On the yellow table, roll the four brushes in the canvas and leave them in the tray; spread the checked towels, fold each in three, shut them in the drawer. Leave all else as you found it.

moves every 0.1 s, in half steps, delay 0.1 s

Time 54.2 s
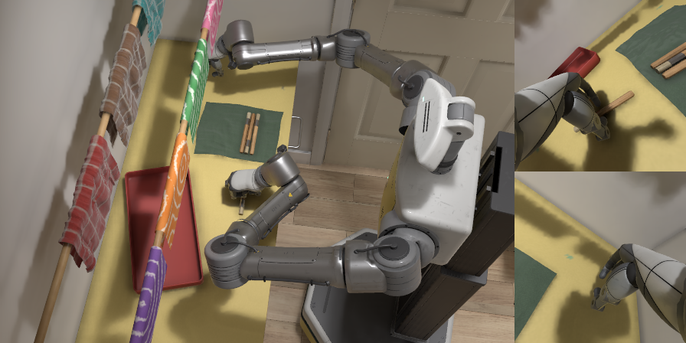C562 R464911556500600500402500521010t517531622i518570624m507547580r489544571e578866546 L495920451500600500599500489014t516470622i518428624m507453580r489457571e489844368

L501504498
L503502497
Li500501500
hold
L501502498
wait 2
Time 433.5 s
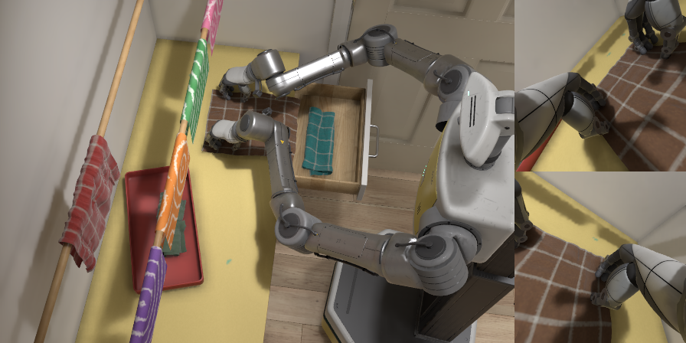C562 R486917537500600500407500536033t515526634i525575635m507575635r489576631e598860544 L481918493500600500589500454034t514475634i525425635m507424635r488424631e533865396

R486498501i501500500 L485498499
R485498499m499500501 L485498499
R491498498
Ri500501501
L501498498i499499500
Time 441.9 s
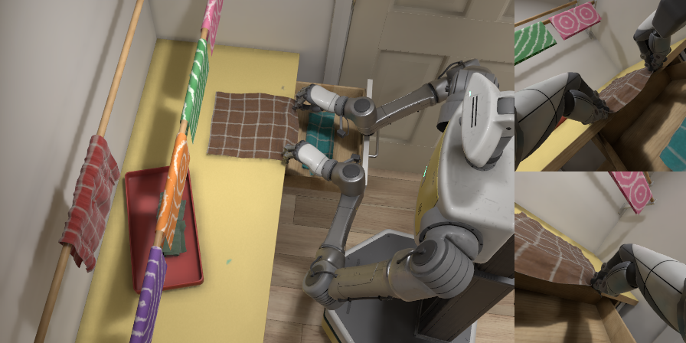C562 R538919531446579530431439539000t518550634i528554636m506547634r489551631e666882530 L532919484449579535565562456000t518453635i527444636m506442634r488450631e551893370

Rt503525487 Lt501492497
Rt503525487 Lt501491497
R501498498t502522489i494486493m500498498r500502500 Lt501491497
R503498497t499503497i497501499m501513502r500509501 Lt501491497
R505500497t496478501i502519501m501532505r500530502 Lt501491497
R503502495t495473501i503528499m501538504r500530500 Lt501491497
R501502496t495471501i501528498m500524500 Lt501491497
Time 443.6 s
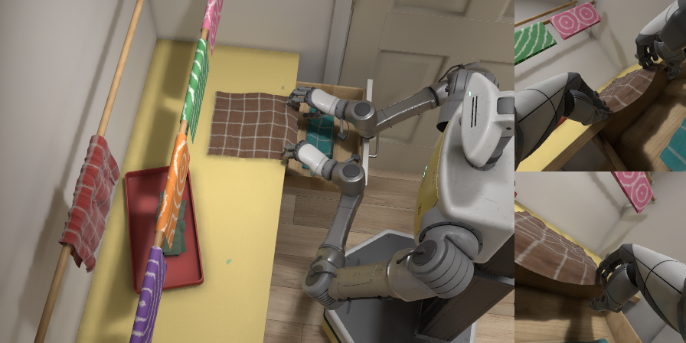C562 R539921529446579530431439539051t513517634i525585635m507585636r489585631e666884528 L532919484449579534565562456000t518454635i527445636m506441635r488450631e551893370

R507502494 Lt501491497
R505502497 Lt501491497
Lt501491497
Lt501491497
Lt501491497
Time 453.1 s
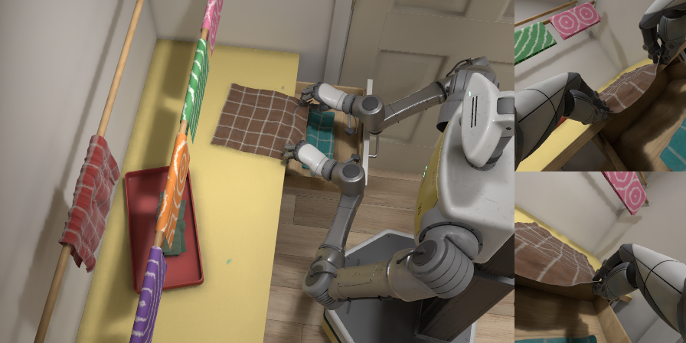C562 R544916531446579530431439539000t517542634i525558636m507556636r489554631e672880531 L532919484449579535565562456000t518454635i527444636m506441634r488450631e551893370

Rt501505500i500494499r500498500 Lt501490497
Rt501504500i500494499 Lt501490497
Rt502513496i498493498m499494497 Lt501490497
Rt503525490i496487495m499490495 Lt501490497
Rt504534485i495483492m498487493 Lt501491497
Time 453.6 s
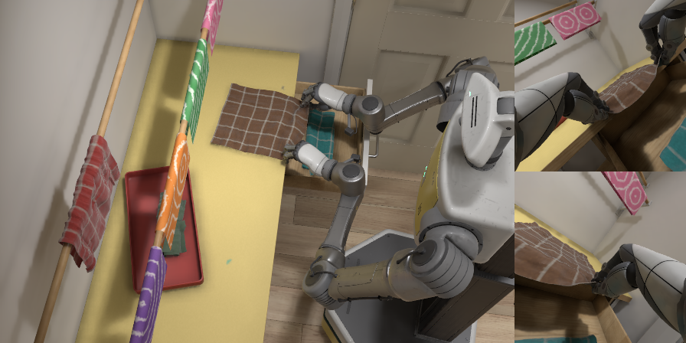C562 R544916531446579530431439539000t517541636i525554636m507555637r489551631e672880531 L532919484449579535565562456000t518454635i527444636m506441634r488450631e551893370

Rt504534485
Rt504533485
Rt504531485m503492495 Lt501490497
Rt504531486m503493496 Lt501490497
Rt504531486 Lt501490497
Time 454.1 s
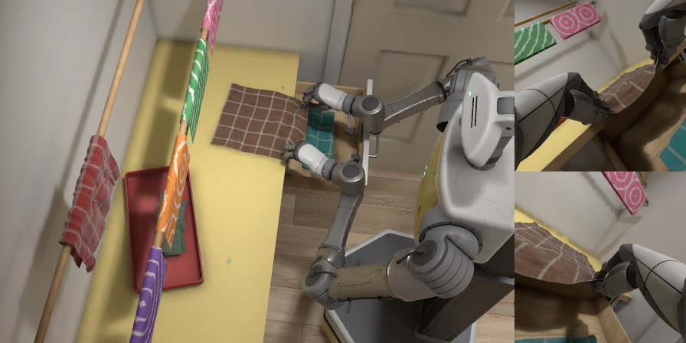C562 R544916531446579530431439539000t517544635i525555636m506551635r489551631e672880531 L532919484449579535565562456000t518454635i527444636m506441634r488450631e551893370

Rt504530486 Lt501490497
Rt504530486 Lt501490497
Rt504530486 Lt501490497
R505498497t504530486e499494504 L501498498t501490497
R512498497t504530486 L505494497t501490497
R518498496t504530486 L510490498t501490497
R519498495t504530486 L514488497t501489496i497510496
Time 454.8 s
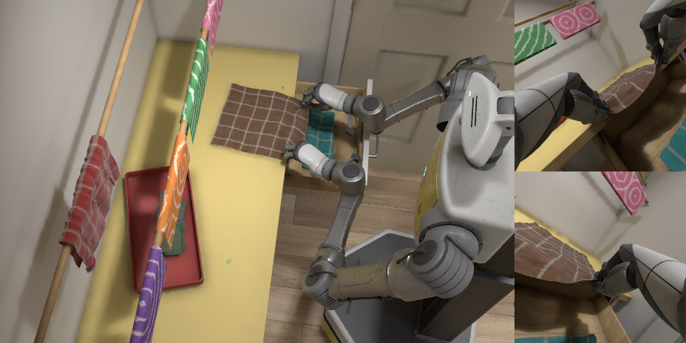C562 R545916530446579530431439538000t517545635i525555636m507552636r489551631e672879531 L532919483449579535565562456000t518454635i527444636m506441634r488450631e551893370

R521498495t504530486 L516488496t501488495i496511496
R519498495t504530486 L519492495t501487495m500502499e501500504
R518498496t504530486 L521494495t502486495i496512495
R516498496t504530486 L524496496t502484494i497512495
R516498496t504530486 L526498496t502483494i496513495m500502499
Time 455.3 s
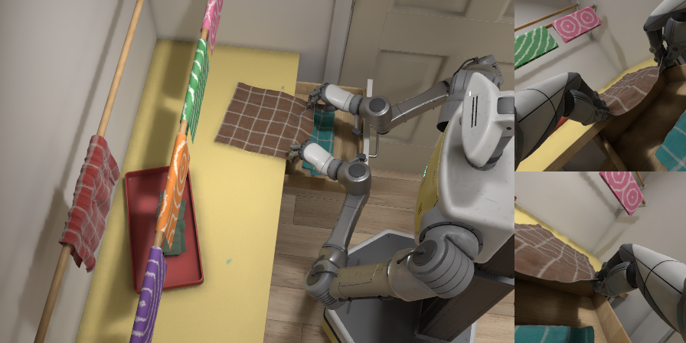C562 R550916530446579530431439539000t517545635i525555636m507552636r489551631e677877530 L536917483449579535565562456000t518454635i526444636m506442634r488450631e552893370

R514496497t504530486 L527498493t502483494
R512498497t504530486 L529498493t502481493i495514494m500503499
R510498498t504530486 L530496495t502480492i496515494r500501500
R508498498t504530486 L532498495t502479492i496516494e512506507
R506498499t504530486 L535498494t502479491i495517493m500504498e512506507
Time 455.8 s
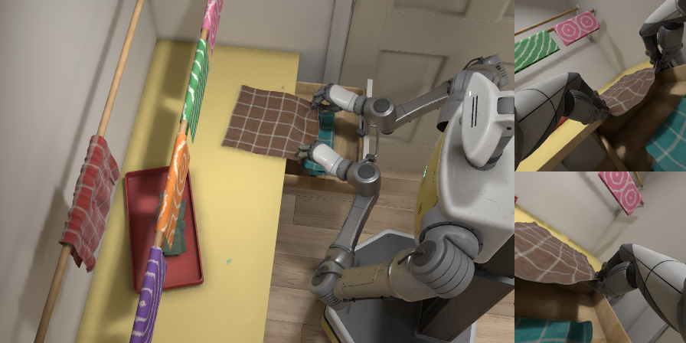C562 R553916529446579530431439538000t517545635i525555636m507552636r489551631e680876529 L543916482449579535565562456000t518453635i526443636m506442634r488450631e556895370

R503498497t504530486 L534498494t503477490
Rt504530486 L528498495t503476490i495517493m500504498r500501499
Rt504530486 L519498495t503475489
Rt504530486 Lt503474488i494518492m500505497
Rt504530486 Lt503474488i491515493
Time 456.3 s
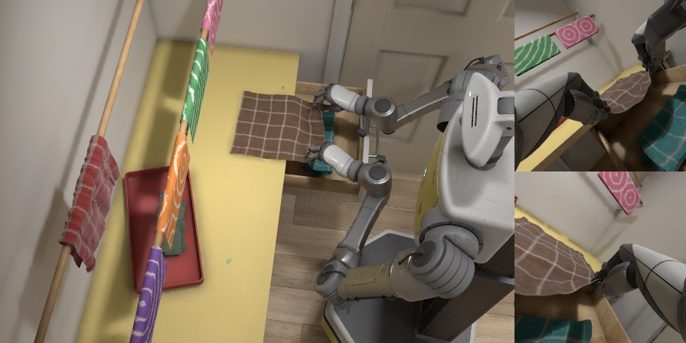C562 R553916529446579530431439539000t517545635i525555636m507552636r489551631e680876529 L551916481449579535565562456000t518453635i530447635m507442634r488452630e559897371

Rt504530486 Lt503473487
Rt504530486 Lt503472487i491516493
Rt504530486 Lt503472486m499506497
Rt504530486 Lt503472486i491518492
Rt504530486 Lt503473487
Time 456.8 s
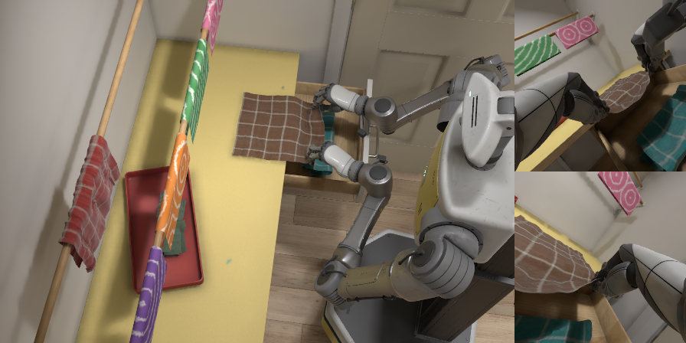C562 R553916529446579530431439539000t517545635i525555636m507552636r489551631e680876529 L551916481449579535565562456000t518451634i526444636m506442634r488452630e560897371

Rt504530486 Lt503472487i493520491
Rt504530486 Lt503472487
Rt504530486 Lt503472487
Rt504530486 Lt503473487
Rt504530486 Lt503473487
R498486500497500495500t504530486 L500486500497500495500t503473487
R496476499493498489500t504530486 L496472501493498489500t503473487
R491470498493496487500t504530486 L490462500490496486500t503473487
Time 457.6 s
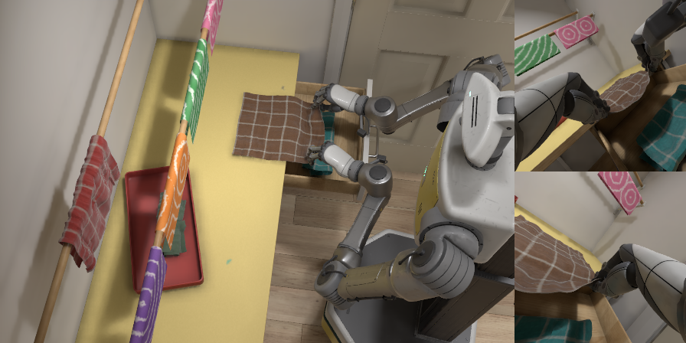C562 R553916530447580529430440539000t517545635i525555636m507552636r489551631e680875530 L551916481450580534566560455000t518451634i528444636m506442634r488452630e560897371

R490470500492496485500t504530486 L484462502490496486500t503473487e491492521
R480466503491496481500t504530486 L476460504488496484500t503473487e486486526
R472466503491494478500t504530486 L466458504487496480500t503473487e484484528
R464468503488494476500t504530486 L456462506487494479500t503473487e485482530
R462474503488494476500t504530486 L450468506487494479500t503473487
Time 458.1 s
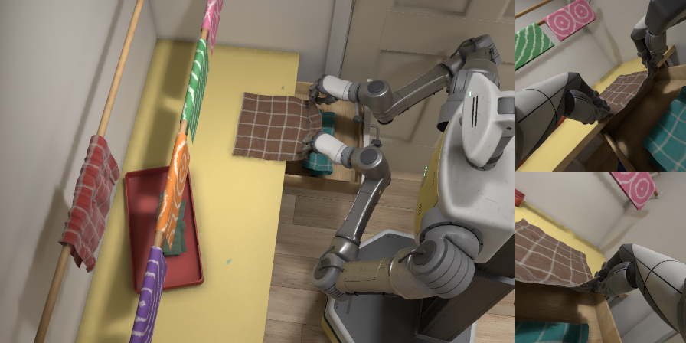C562 R549909530459589520421454540000t518545635i525555636m507553636r489551631e671866543 L546906482462589524575545452000t518451634i528444636m506442634r488452630e557895376

R458482504490494476500t504530486 L448478506487496479500t503473487
R456492506491496478500t504530486 L446492507487496479500t503473487
R456498506491496478500t504530486 L446500507489494480500t503473487
R458500504491496478500t504530486 L448504506489494480500t503473487e481478523
R460504503491496480500t504529486 L452508505490496482500t503473487
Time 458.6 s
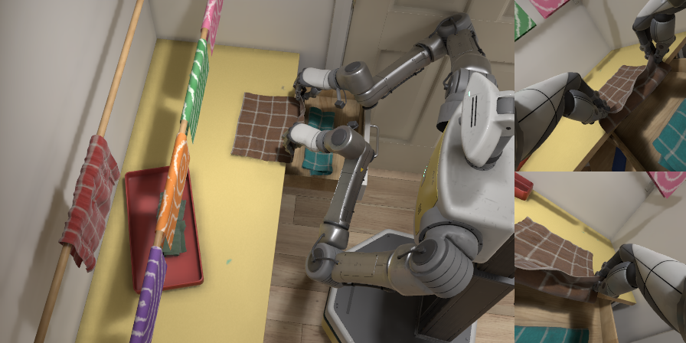C562 R539906531478597510411476540000t518545635i526556636m507553637r489551631e653857554 L533903484480597512584523452000t518451634i528444636m506442634r488452630e553890383

R464510503491496481500t503529486e440480516 L454516505490496484500t503473487
R468514504492496483500t503529486 L460522503492496485500t503473487
R474516502492496483500t503529486 L466524504492496485500t503473487e478478511
R482516502495496487500t503529487 L476522502495498489500t503473487e472476505
R490514500498498492500t503529487 L484520500496498493500t503473487e477480499
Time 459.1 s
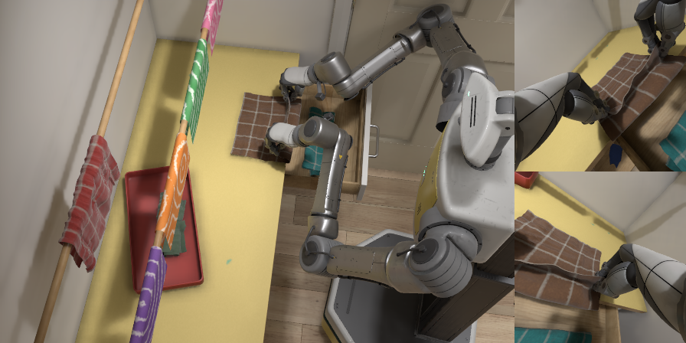C562 R530910532495600502407495538000t518546634i526556636m508553637r489551631e638853557 L522908485495600502588505454000t518451634i529444636m506442634r488452630e549885387

R494514499499498496500t503529487 L491518498t503473487e488490501
R498512499499500496500t503529487 L493516498499500496500t503473487
R498512499497500497500t503529487 L498516499499500496500t503473487
R498508499499500496500t503529487 L498514499497500497500t503473487
R498504499t503529487 Lt503473487
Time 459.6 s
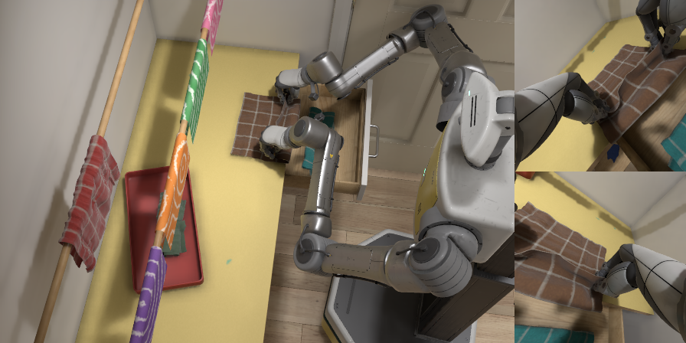C562 R528914533500600500407501536000t518546635i526556636m508554637r489551631e634853557 L519914485500600500589500454000t518451634i529444636m506442634r488452630e546883387

R500500498t503529487 L500500498500500498500t503473487
Rt503529487 L501498498t503473487
Rt503529486 Lt503473487
Rt503529486 Lt503473487
Rt503529486 Lt503473487
Rt503529486 Lt503473487
Rt503529486e504522489 Lt503473487
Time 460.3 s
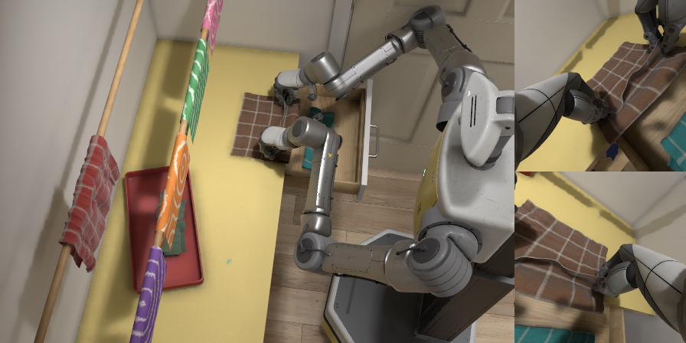C562 R528915533502600500407502536000t518546635i526557636m508554637r489551631e633854556 L519915485502600499589498454000t518451634i529444636m506442634r488452630e546883387

Rt503529486e511548477 Lt503473487
Rt503529486e512564466 Lt503473487
R501498498500500500500t503529486e510564463 Lt503473487
R501498498t503529486e506544472 Lt503473487
Rt503529486e501522487 Lt503473487
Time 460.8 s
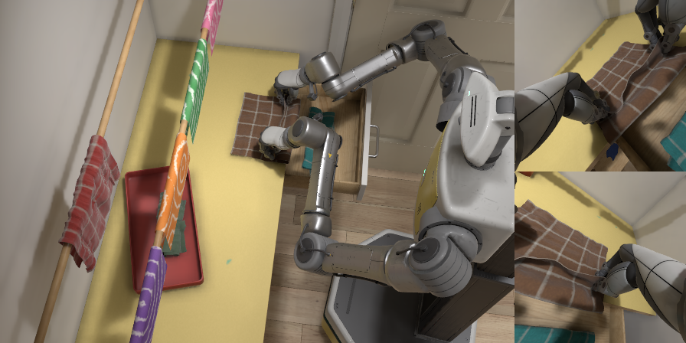C562 R528915533502600499407502536000t518546635i526556636m508554637r489551631e636865551 L519915485502600499589498454000t518451634i529444636m506442634r488452630e546883387

Rt503529486 Lt503473487
Rt503529486 Lt503473487
Rt503529486 Lt503473487
Rt503528487 Lt503473487
R500498498t502521490i496486494m498494495r500504501 L500498500t502481491i493515494m500503499r500496501
R496498499t500503496i499500498m499507498r500509500 L496500501t499500497i496500498m500494500r500488502
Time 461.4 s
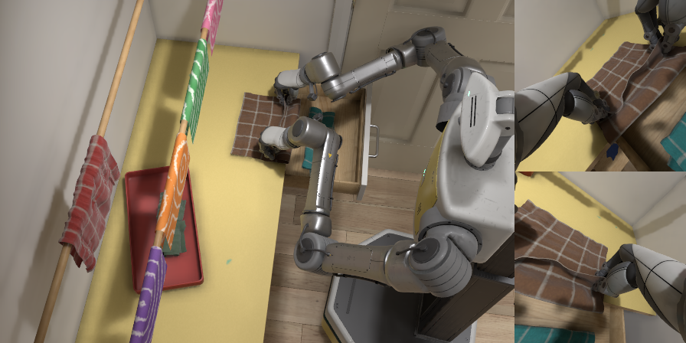C562 R528915533502600499407502536000t518546635i526557636m508554637r489551631e636867549 L519915485502600499589498454000t518451634i528444636m506442634r488452630e546883387

R494498501t498487499i500514500m499513500r500518500 L494500501t497517500i498488499m501488501r500483502
R494498501t497483500i500513499m500517499r500514500 L494500501t497521501i498489499m501486502r500480502
R494498501t497482501i499514499m500514500r500510500 L494498501t496521501i498485498r500487500
R494500501t499492501i500506499m500506499r500506500 L494498501t499509501i499493500r500493499
R494500501i500502500 L494498501t500501500i500497500m500499500
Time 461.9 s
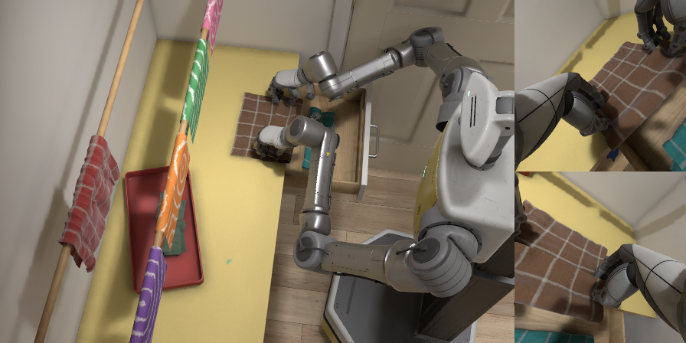C562 R526915533502600499407502536026t515530634i525572635m506572635r489569631e635867549 L517915486502600499589498454027t515471634i524429635m507428635r488429632e546882388

R494498499m500499500 L494498501
Rt500501500 Lm500501500
R500498498
hold
hold
R496498499 L494498499
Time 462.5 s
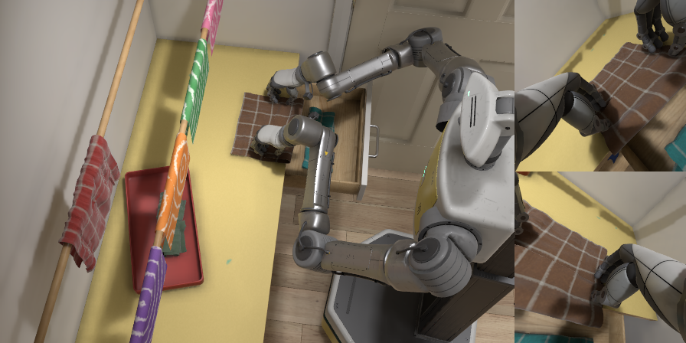C562 R525915534502600499407502536026t515530634i525572635m506572635r489572631e634868549 L516915487502600499589498454026t515470634i525428635m507428635r488428631e545882389

R488498501 L487498499
R480496501 L482498500
R478496501 L478498501
R482498500 L480498501
R484496500 L484496500
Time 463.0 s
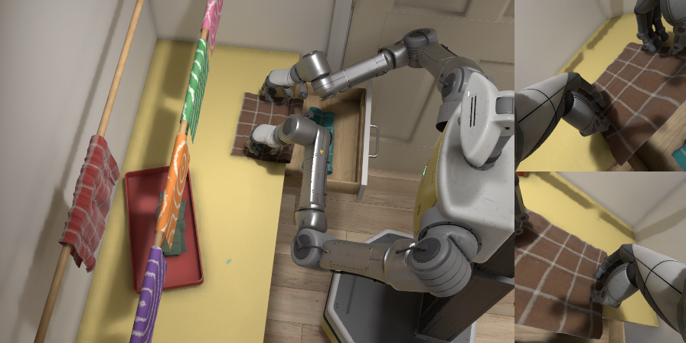C562 R521915534502600499407502536026t515530634i525572635m506572635r489572631e630868548 L511915488502600499589498454026t515470634i525428635m507428635r488428631e544881389

R487488499 L487490499
R492482500 L491482498
R496476499 L496476499
R500474498 L500474498
R505474497 L505476497
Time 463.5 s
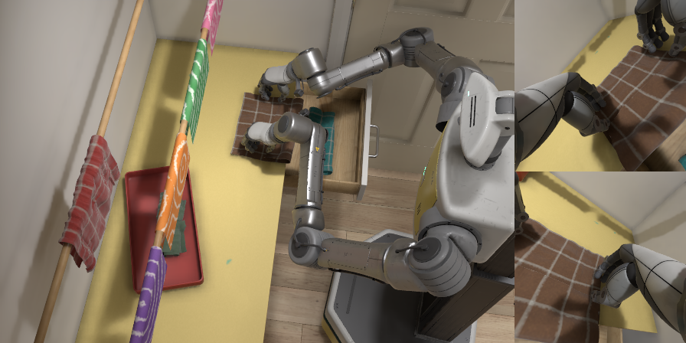C562 R518912535502600499407502536026t515530634i525572635m506572635r489572631e627867549 L509912488502600499589498454026t515470634i525428635m507428635r488428631e542879390

R510478498 L511478495
R512482497 L514482497
R512488497 L512488497
R508492498 L508494498
R503496497
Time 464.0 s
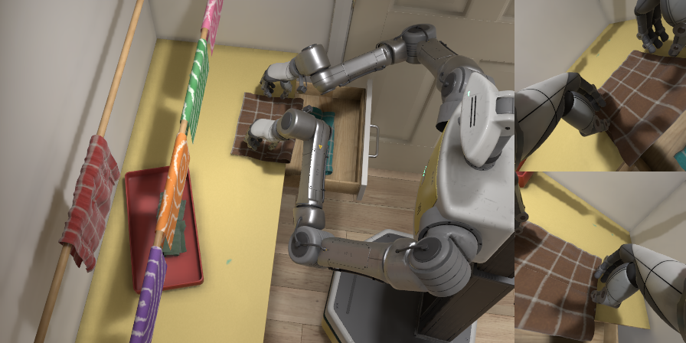C562 R520908534502600499407502536026t515530634i525572635m506572635r489572631e628865550 L511908487502600499589498454026t515470634i525428635m507429635r488428631e542878390

L501498498
Le494494499
hold
hold
R517494494505502511500t500498500i500502500m500502500r500502500 L517494494507502511500t500502500i500498500m500498500r500498500
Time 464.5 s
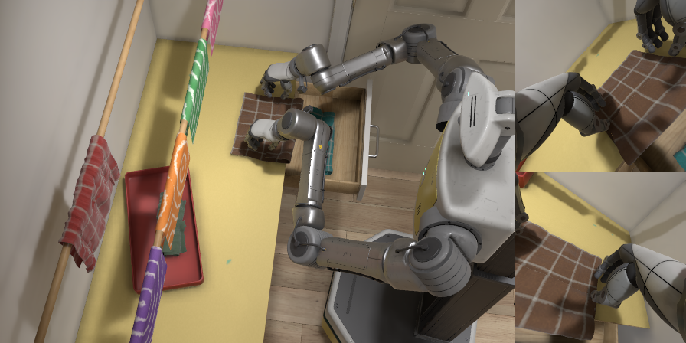C562 R520908534502600499407502536026t515530634i525572635m506572635r489572631e628865550 L511908487502600499589498454026t515470634i525428635m507428635r488428631e542878390

R535490490509504522500t499494500i500505500m500506500r500506500 L533490490511504522500t499505500i500495500m500494500r500494500
R546490487513506528500t499491500i500509500m500509500r500509500 L544490485515504527500t499509500i500492500m500491500r500491500
R546492485513506528500t498490500i500510500m500510500r500510500 L546492485515504527500t498510500i500490500m500490500r500490500
R541498484513506528500r500506500 L542498486515506527500
R541502484511506530500i500503500e575540460 L542502486515506527500
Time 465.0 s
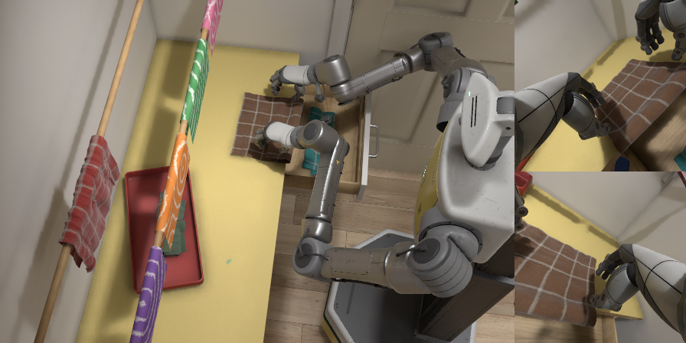C562 R528906533482598508410480539045t514520634i525582635m506582635r489583631e642870547 L519906485482598509586520452045t514480634i525418635m507418636r488418631e545884384

R547506483513506530500t500499500e581542450 L544504485517506527500i500499500e514522464
R553508481515508529500e584546437 L549508482517506527500e514522464
R553510481515508529500 L551512482519506526500e518522463
R551516480515506529500 L547518483519506526500
R543520483515506529500 L538522485517506527500
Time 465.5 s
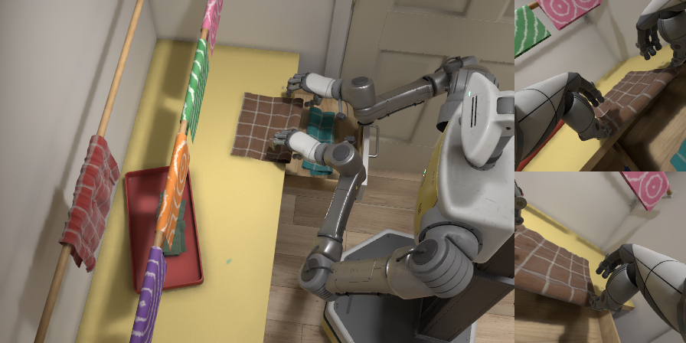C562 R539907529458588522421453540049t513518634i525584635m506584635r489584631e663881533 L530908482460588525575547454050t513482634i525416635m507416636r488416631e549890374

R534524486515506527500 L528524487516506525500
R517528492510504518500 L513526493510506516500
R501530496 L499528496
R489532498 L487532499e497498497
R485534499 L486534501e496498499
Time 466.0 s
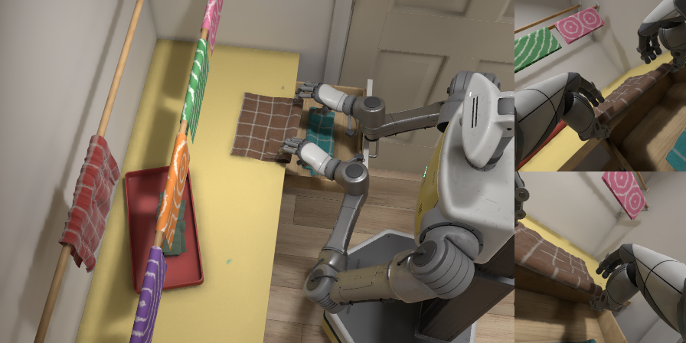C562 R543914528446579530431438538049t513518634i525584635m506584635r489584631e675891513 L533914481449579534565562455050t513482634i525416635m507416636r488416631e552893368

R488532501 L487530499
R491526498 L489526498
R494518499 L493520498
R496514499 L496514499
R496510499 L498510500
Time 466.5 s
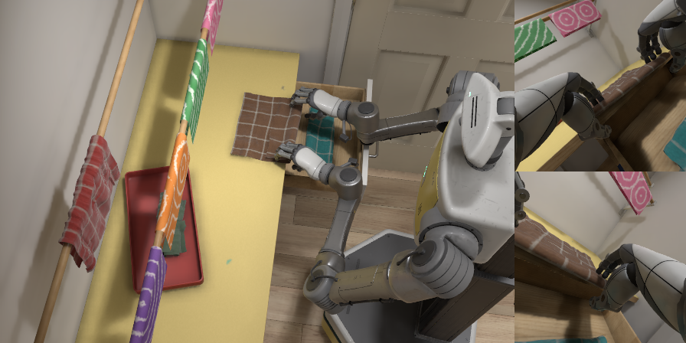C562 R540921528446579531431438538049t513518634i525584635m506584635r489584631e672895509 L530921481449579534565561455050t513482634i525416635m507416636r488416631e552894367

R498508499 L498508499
Re498498507
hold
hold
R500498500t500502500i500498500m500498500r500498500 L502498500t500498500i500501500m499502500r500501500
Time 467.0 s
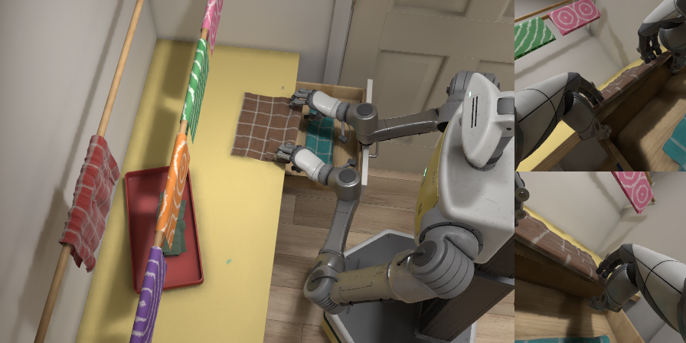C562 R540923528446579530431438538050t513518634i525584635m506584635r489584631e671895509 L530923481449579534565562455050t513482634i525416635m507416635r488416631e552894367

R498496500t501505500i500495500m500495500r500495500 L504496501t501494500i500505500m500505500r500505500
R498494500t501505500 L504494501
R498494500t501505500i500495500m500495500r500495500 L504494501t501495500i500505500m500506500r500504500
R500494500t501504500i500495500m500495500r500495500 L504494501t501496500i500505500m500506500r500504500
R498494500t501504500i500495500m500495500r500495500 L506494499t501496500i500505500m500506500r500504500
R498494500t501504500i500495500m500495500r500495500 L506494499t501496500i500505500m500506499r500504500
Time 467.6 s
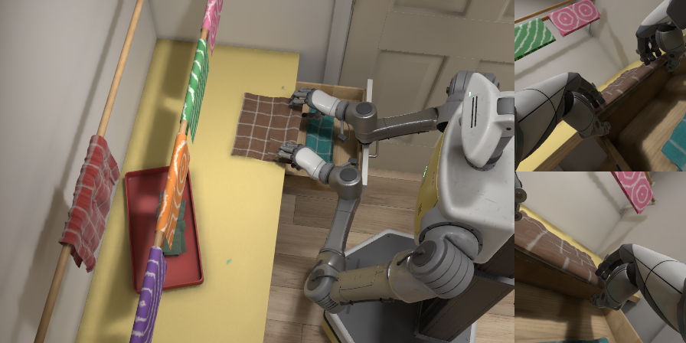C562 R539922529446579530431438538038t514524634i525578635m506579635r489577631e671895510 L530922482449579534565562455038t514476634i525422635m507421636r488422631e553894368

R498494500t501504500i500495500m500495500r500495500 L504496499t501496500i500505500m500506499r500504500
R500494500t501504500i500495500m500495500r500495500 L504496501t501496500i500505500m500506499r500504500
R500494500t501504500i500494500m500495500r500495500 L504494501t501496500i500505500m500505500r500504500
R498494500t501504500i500494500m500494500r500495500 L504494501t501496500i500505500m500505500r500504500
R498494500t501504500i500494500m500494500r500495500 L504494501t501496500i500506500m500505500r500504500
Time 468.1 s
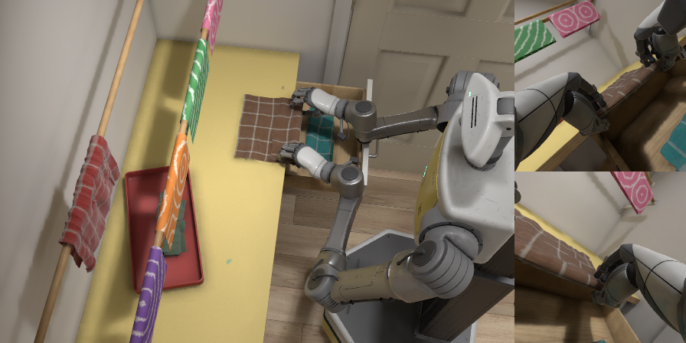C562 R539921529446579530431438538025t515530634i525571636m506573636r489569631e670895511 L531921482449579534565562455025t515470634i525429636m507428635r488428631e553894368

R498494500t501504500i500493499m500494499r500495500 L504494501t501496500i500506500m500506500r500504500
Rt501504500i499493499m500494499r500495500 L504494501t501496500i500506500m500506500r500504500
R498496500t501504500i499493499m500494499r500495500 Lt501496500i500506499m500506499r500504500
R497494503t501504500m500495500r500495500 L500496500t501496500i500507499m500507499r500504500
R497494503t501504500i500494500m500495500r500495500 L496496501t501496500i500506499m500506499r500504500e493494504
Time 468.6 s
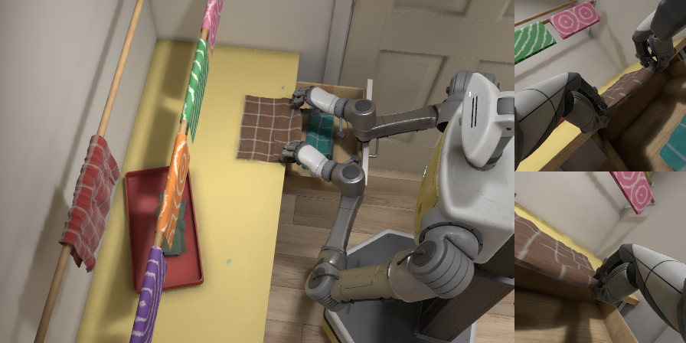C562 R538919530446579530431438538012t516536634i525563636m506564635r489562631e669894512 L532920483449579534565562455012t516464634i525437636m507435636r488434631e553894369

R496496501t501504500i500495500m500495500r500495500 L496494501t501496500i500505500m500506500r500504500e491494504
R498496499t501504500i500495500m500495500r500494500 L498496500t501496500i500505500m500506500r500504500
R500496498t501505500i500494500m500495500r500494500 L500496500t501495500i500506500m500506500r500504500
Rt501506500i500493499m500494500 Lt501494500i499507499m500507499r500505500
Rt501507499i499493498m500494499 Lt501493499m499508498r500505500
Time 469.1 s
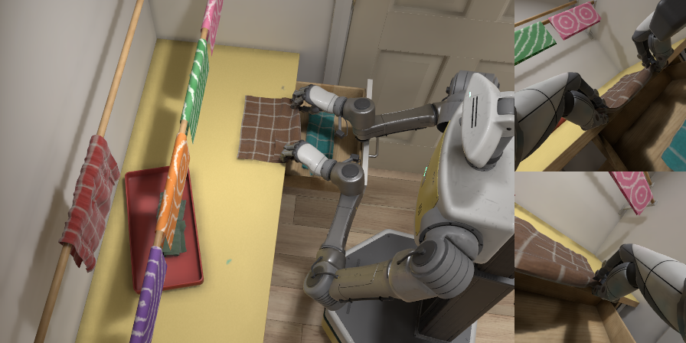C562 R537918530446579530431438538003t517539635i526558636m507558636r489553632e669894513 L531919484449579534565562455003t517461635i526443636m507441637r488441631e552893369

R500500498t501506499i499496499m500495499 Lt501490497i498507498m499506497r500506500
Rt502515495i497490497m499494497 Lt503478492i497512495m499509495r500505500
Rt503526490i496485494m499492495 Lt504468487i495518493m499512494
Rt504533485i495480491m499489494 Lt504467485i495519491m499513494
Rt504531486 Lt504467486i494519492
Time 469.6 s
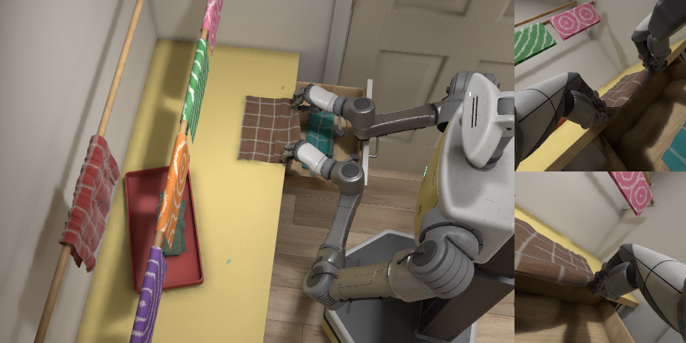C562 R537918530446578531431438538000t517542635i526557636m506556636r489551632e668894513 L531918484449579534565562455000t517460635i527445636m507443637r488447632e552893370

Rt504530486i495480491 Lt504467486
Rt504530487i497479491 Lt504467485
Rt504530487 L499502496t504467485
Rt504530487 Lt504467485
Rt503529486 Lt504467485
Rt503529486 Lt504467485
